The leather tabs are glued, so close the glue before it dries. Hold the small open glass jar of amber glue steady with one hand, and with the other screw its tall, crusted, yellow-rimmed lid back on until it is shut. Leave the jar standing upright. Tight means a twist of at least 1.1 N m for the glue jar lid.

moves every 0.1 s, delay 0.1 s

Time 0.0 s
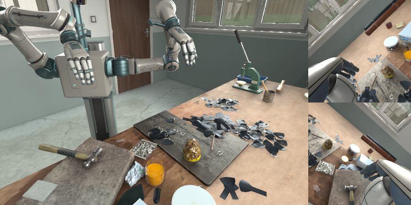C526 R433553416500600500561500421093t515490622i521603619m504605623r487605619l472601598e335504463 L524544438499600501438499578093t515510622i521397619m504395623r487394619l472398598e523562512

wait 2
Ri501500500r500493502l500498501
Ri502500500m501500500r500464501l501481507
Rm502500500r501442485l504457503
Rm502500500r503440464l509440482
Ri501500500r504462462l509452467
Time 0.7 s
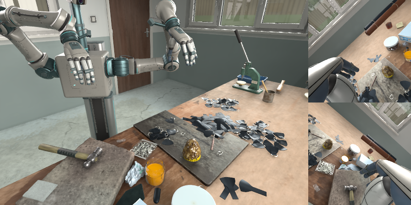C526 R433553416500600500561500421093t515490622i523603619m505605623r487570620l473581605e335504463 L524544438499600501438499578093t515510622i521397619m504395623r487394619l472398598e523562512

Rr503484472
Rr501496488l502495487
Rr500499495l502499498
R500498500l501499498 L500498500
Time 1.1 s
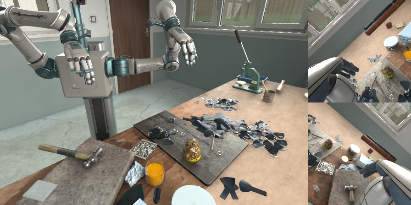C526 R433553416500600500561500421093t515490622i524603619m506605623r491532581l481533574e335504463 L524544438499600501438499578093t515510622i521397619m504395623r487394619l472398598e523562512

R500493500r500500498e500493500 L500493500e500493500
R500487500e500486500 L500487500e500486501
R500481500l501500498e500481500 L500481500e500481500
R500477500l501500499e500480500 L500476500e500479497
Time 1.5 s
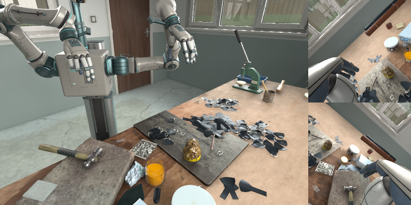C526 R433549416500600500561500421093t515490622i524603619m506605623r491532579l481532572e335501463 L524541438499600501438499578093t515510622i521397619m504395623r487394619l472398598e523559512

R500474500e500479500 L500474500e500477495
R500478500e500479500 L500477500e500479498
R500478500e500479500 L500478500e500479499
R500478500e500479500 L500478500e500479500
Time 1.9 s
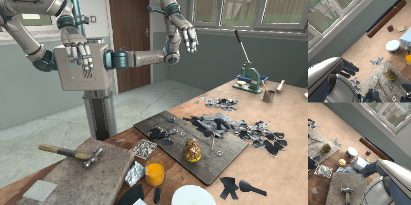C526 R433539416500600500562500421093t515490622i524603619m506605623r491532578l481532571e335492463 L524530438499600500438499578093t515510622i521397619m504395623r487394619l472398598e523549511

R500480500e500479500 L500480500e500479501
R500481500e500479500 L500481500e500480502
R500479500e500479500 L500479500e500479500
R500479500e500479500 L500479500e500479500
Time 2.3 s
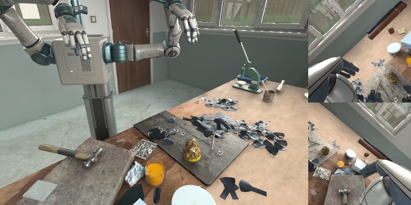C526 R433530416500600500561500421093t515490622i524603619m506605623r491532578l481532571e335483463 L524521438500600500438499578093t515510622i521397619m504395623r487394619l472398598e523540511

R500479500e500479500 L500479500e500479500
R500480500e500479500 L500480500e500479501
R500479500e500479500 L500479500e500479500
R500480500e500479500 L500480500e500480501
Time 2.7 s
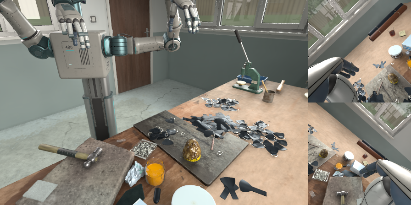C526 R433521416500600500561500421093t515490622i524603619m506605623r491532578l481532571e335474463 L524512438499600500438499578093t515510622i521397619m504395623r487394619l472398598e523531511

R500484500e500480500 L499483500e500481504
R500490500e500484499 L500489500e500485506
Le500494503
hold
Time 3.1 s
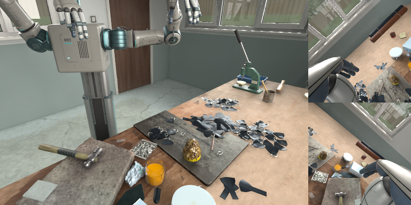C526 R433514416500600500561500421093t515490622i524603619m506605623r491532578l481532571e335465463 L524505438499600501438499578093t515510622i521397619m504395623r487394619l472398598e523523512

L500500500
hold
hold
hold
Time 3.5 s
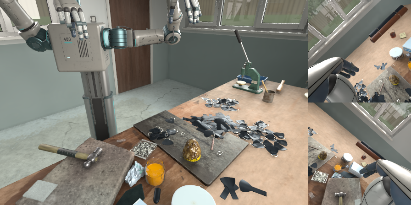C526 R433514416500600500561500421093t515490622i524603619m506605623r491532578l481532571e335465463 L524505438499600501438499578093t515510622i521397619m504395623r487394619l472398598e523523512

L500500500500501499500
L500502498501503498500
L500503496503505497500
L500505495505508496500
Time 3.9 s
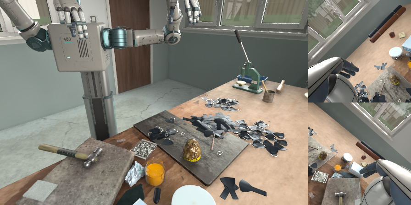C526 R433514416500600500561500421093t515490622i524603619m506605623r491532578l481532571e335465463 L524505438501600502440499580093t515510622i521397619m504395623r487394619l472398598e523523512

L500507493506511494500
L500508491507514492500
L500509489508517491500
L500510488510520490500
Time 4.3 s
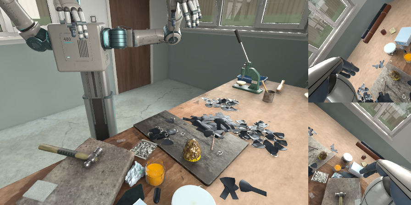C526 R433514416500600500561500421093t515490622i524603619m506605623r491532578l481532571e335465463 L525508435512599511456496589093t515510622i521397619m504395623r487394619l472398598e523523510

L500512486511523488500
L500513484511525486500
L500513482512527485500
L500514480514530484500
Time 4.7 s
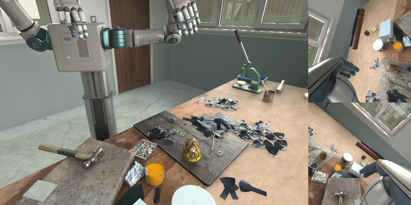C526 R433514416500600500561500421093t515490622i524603619m506605623r491532578l481532571e335465463 L526513429535592519488484598093t515510622i521397619m504395623r487394619l472398598e523523506

L499514478515532483500
L498515475515534483500
L497515473515536482500e497498486
L496516472516539480500e497496486
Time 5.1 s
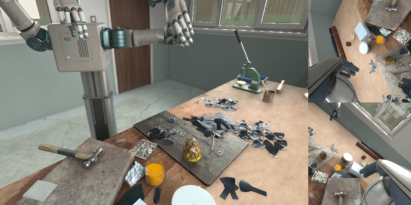C526 R433514416500600500561500421093t515490622i524603619m506605623r491532578l481532571e335465463 L527519419564575514529460587093t515510622i521397619m504395623r487394619l472398598e523523499

Re500500500 L495515470516540480500e497495486
L493516468517541480500e497497486
L491516466517543478500e496495484
L489519465518544478500e496495485
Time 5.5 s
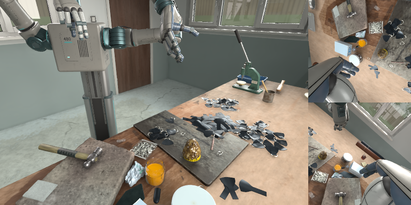C526 R433514416500600500561500421093t515490622i524603619m506605623r491532578l481532571e335465463 L525526404583553484554429545093t515510622i521397619m504395623r487394619l472398598e523521492

L487519464518545478500
L484520465519546477500
L481522466519546477500e494494484
L480523468518546478500e494492486
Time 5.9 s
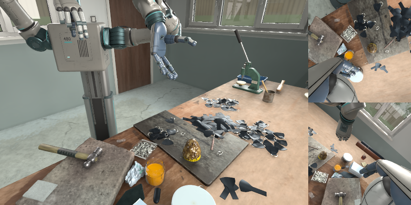C526 R434514416500600500561500421093t515490622i524603619m506605623r491532578l481532571e335465463 L519534387572538442538408486093t515510622i521397619m504395623r487394619l472398598e521519484

L478523470518546478500e494492487
L478525473518545478500e493492486
L478526476518544478500e493493487
L479526479518543478500e493493488
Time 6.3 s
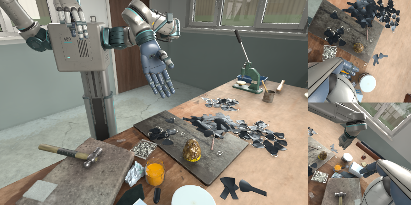C526 R433514416500600500561500421093t515490622i524603619m506605623r491532578l481532571e335465463 L509545373535542416485414451093t515510622i521397619m504395623r487394619l472398598e518515478

L479527482519543478500e492492487
L482527487518541479500e493492490
L484527490517540480500e493492491
L487527493517538481500e493492491
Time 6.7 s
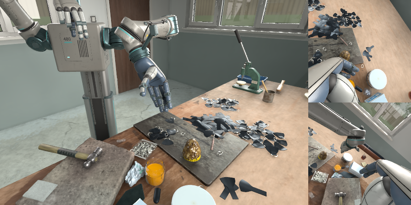C526 R433514416500600500561500421093t515490622i524603619m506605623r491532578l481532571e335465463 L500558366497562422431442457093t515510622i521397619m504395623r487394619l472398598e515512472

L490525496517536481500e493492492
L493524498516534481500e493493492
L496523499515532482500e493492493
L498521501515530484500e493491494
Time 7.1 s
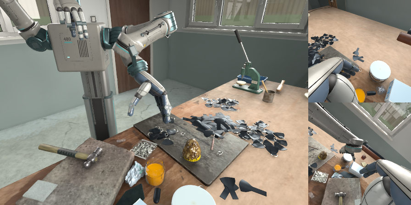C526 R433514416500600500561500421093t515490622i524603619m506605623r491532578l481532571e335465463 L495569365480583447405471491093t515510622i521397619m504395623r487394619l472398598e512508468

L501519503514528484500e493492494
L503516503513525485500e494493495
L504514503512523487500e494494495
L505512504511520488500e495495496
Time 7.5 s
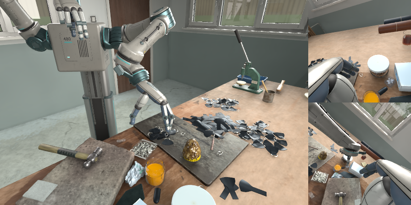C526 R433514416500600500561500421093t515490622i524603619m506605623r491532578l481532571e335465463 L496578367484595474404491526093t515510622i521397619m504395623r487394619l472398598e509505465

L506511504510518489500e495495497
L506508503509516491500e496495497
L506507503508514492500e497496498
L505505503506511493500e497496498
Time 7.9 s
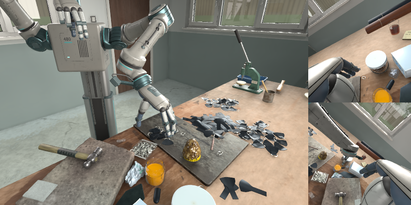C526 R433514416500600500561500421093t515490622i524603619m506605623r491532578l481532571e335465463 L498582369493599493414498550093t515510622i521397619m504395623r487394619l472398598e507503464

L504504502505508495500
L503503501503505496500
L502502501502503498500
hold
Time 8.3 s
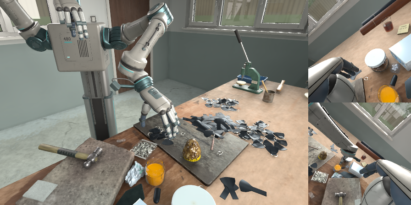C526 R433514416500600500561500421093t515490622i524603619m506605623r491532578l481532571e335465463 L500584371500600500420500560093t515510622i521397619m504395623r487394619l472398598e506501463

hold
hold
R501513502501503495500 L500502498
R503527504502506490500 L499504497
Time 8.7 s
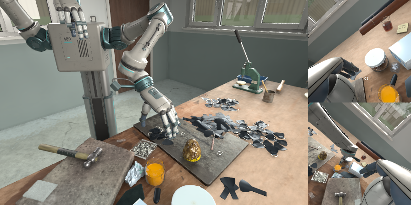C526 R434514416501600500561499421093t515490622i524603619m506605623r491532578l481532571e335465463 L500584371500600500420500560093t515510622i521397619m504395623r487394619l472398598e506501463

R503535505502508487500 L498505496
R504538505502509486500 L498506495
R505539507503510486500 L498507495500501500500
R505539507503510486500 L498507494
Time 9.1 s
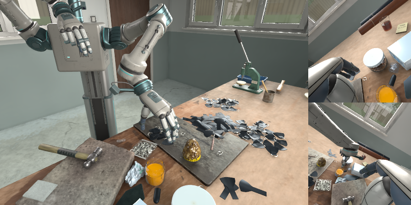C526 R436530418520598503550492414093t515490622i524603619m506605623r491532578l481532571e331466462 L500587369500600500420499560093t515510622i521397619m504395623r487394619l472398598e505502461

R504540507503510485500e505502496 L498508493
R504541507503510485500e507505490 L497509493
R504542507503510485500e508510481 L496510493
R504541507503509486500 L497510493
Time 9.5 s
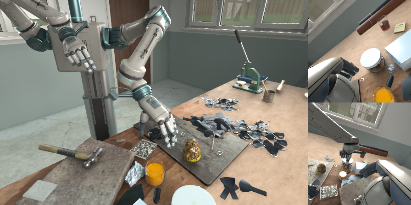C526 R438547421540591503535487407093t515490622i524603619m506605623r491532578l481532571e334467460 L499590366500600500421499561093t515510622i521397619m504395623r487394619l472398598e503504458

R505540507503509485500 L499510494
R506539507502510485500 L499510495
R506539507502510485500 L498510496
R506540507502510485500 L499510498
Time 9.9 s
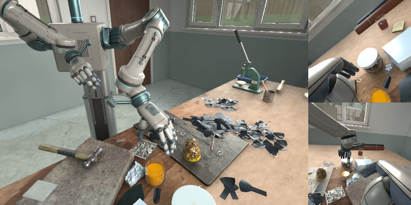C526 R441564424559581500519486403093t515490622i524603619m506605623r491532578l481532571e337478446 L498595364499600501420499561093t515510622i521397619m504395623r487394619l472398598e501507455

R506540507502510485500 L500509499
R506540507502509485500 L500509499
R506541507502509485500 L500509499
R506540507502509485500 L500508500500501499500
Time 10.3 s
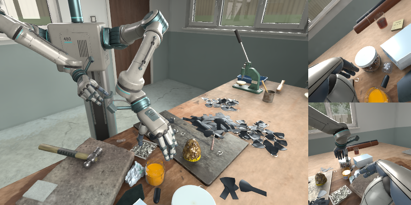C526 R444581427575566494502488401093t515490622i524603619m506605623r491532578l481532571e346496432 L498599363499600500420499561093t515510622i521397619m504395623r487394619l472398598e500509453

R508541507502510485500 L500507500
R509541505502509486500 L500507500
R512539502502508488500 L500507500
R514536499502507491500 L500506500
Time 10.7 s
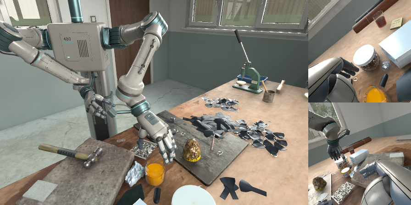C526 R448598429586549485487494401093t515490622i524603619m506605623r491532578l481532571e358517427 L498602363500600500421500561093t515510622i521397619m504395623r487394619l472398598e499510452

R513530498502505493500 L500505500
R510522498501504495500 L500504500
R505511499500502497500
R502504500
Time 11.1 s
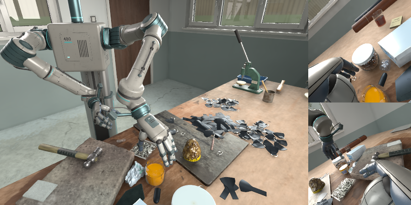C526 R453609428589541480479498402093t515490622i524603619m506605623r491532578l481532571e367532428 L498604363500600500421500561093t515510622i521397619m504395623r487394619l472398598e499511451

hold
hold
L500512501t500495500i500504501m500505500r500505500l500503502
L500525502
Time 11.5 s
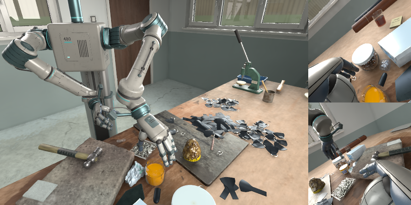C526 R453610428589540480479498402093t515490622i524603619m506605623r491532578l481532571e367534429 L498604363500600500421500561093t515510622i521397619m504395623r487395619l472399598e499511451

L500531502t500495500m500505500r500505500l500503502
L500529501t500496500m500504500r500504500l500503502
L500524500
L500518500i500503501
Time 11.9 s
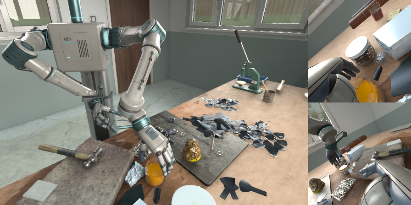C526 R453610428589541480479498402093t515490622i524603619m506605623r491532578l481532571e367534429 L498617364500600501421500561087t515503622i521401620m504402623r488402620l472403601e498517448

L499510500
L500503500
hold
hold
Lt500495500i500515502m500505500r500504500l500504502
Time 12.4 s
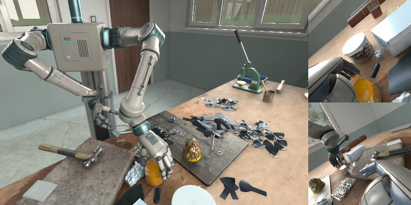C526 R453610428589541480479498402093t515490622i524603619m506605623r491532578l481532571e367533429 L498621364500600500421500561084t515502622i521404621m504402623r488403620l472404601e496520447

hold
Li500513501m500505500r500504500l500504502
Lt500496500i500506500m500505500r500504500l500504502
Li499500500m500505500r500504500l500504502
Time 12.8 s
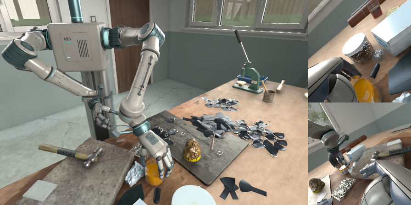C526 R453610428589541480479498402093t515490622i524603619m506605623r491532578l481532571e367533429 L498621364500600500421500561070t515498622i521417623m504408623r488407620l472408603e496520447

Lt500496500i500498500m500505500r500504500l500504501
Lt500501500m500505500r500504500l500504501
Lm500505500r500504500
Lm500505500r500504500l500499500
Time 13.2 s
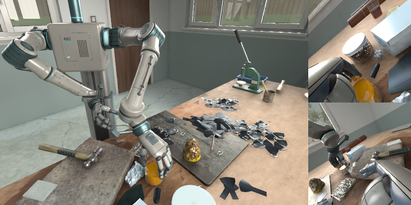C526 R453610428589540480479498402093t515490622i524603619m506605623r491532578l481532571e367533429 L498621364500600500421500561066t515496622i521416623m504414623r488412620l472414605e496520447

Lm500501500r500504500l500499500
Lt500485499i500509500m500503499r500508500l501506502
Lt501469496i499517499m500507499
Lt502459491i499522498m500512498
Lm500513498r500506499
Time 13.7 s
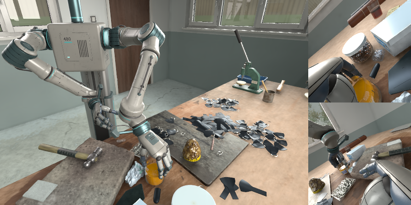C526 R453610428589541480479498402093t515490622i524603619m506605623r491532578l481532571e367533429 L498621364500600500421500561060t516492622i521419623m504415623r488419620l473418606e496520447

Lt502461490i499525496m501517497l500504501
hold
Lm501517497
Lt501461489
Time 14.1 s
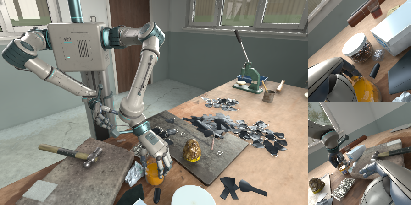C526 R453610428589541480479498402093t515490622i524603619m506605623r491532578l481532571e367533429 L498621364500600500421500561058t517491623i521420623m504416623r487420619l473422607e497520447

hold
L500494500
L500482500
L498471505499499500500
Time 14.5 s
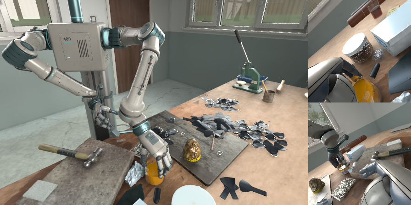C526 R453610428589541480479498402093t515490622i524603619m506605623r491532578l481532571e367534429 L498620364500600501421500561058t517491623i521420623m504416623r487420619l473423607e497519447

L494465516500498500500t500461488r501506500
L490473529500497500500
L486487538500497500500
L483498544501496500500e513490517
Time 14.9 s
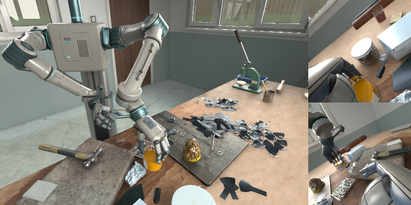C526 R453610428589540480479498402093t515490622i524603619m506605623r491532578l481532571e367533429 L495608370500600499419500559058t517491623i521420623m504416623r487420620l473423607e501510453

L483501545501495500500t499461488
L483502546501496501500
L482501546501496501500
L482501546501495500500
